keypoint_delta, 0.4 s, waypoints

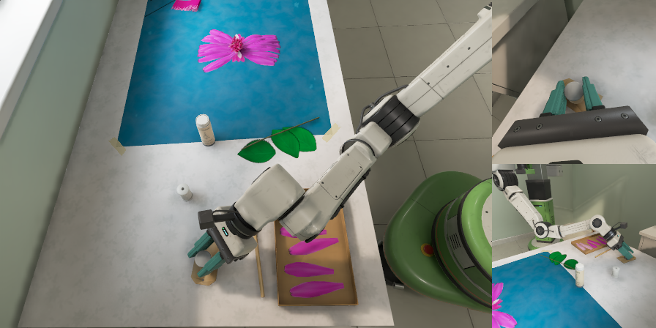R -123 622 113, -66 63 -41, -53 0 85, 33. Camera 651, -5 88 47, 100 5 0

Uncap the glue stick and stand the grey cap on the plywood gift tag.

R500500500514500477486500523
